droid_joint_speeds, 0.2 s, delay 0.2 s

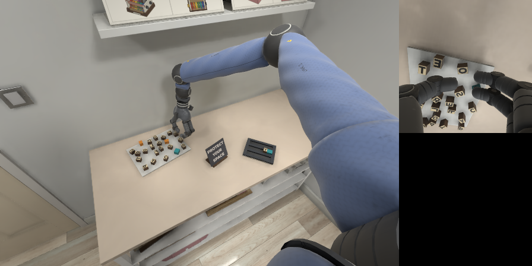R joints 94 26 -120 77 -60 20 -66, 867 -166 78, -11 15 -98, -87 -48 3, 25, tips 0 -25 159, 15 23 160, -15 22 160. Torso joints 793. Camera 137 -31 812, 67 -23 -70, -32 -95 0

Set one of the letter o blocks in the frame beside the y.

[-0.01, -0.01, 0.00, -0.02, 0.01, 0.00, -0.01, 0.84, 0.000, 0.000, 0.000, 0.000, 0.000, 0.000, 0.000, 0.000, 0.000, 0.000]
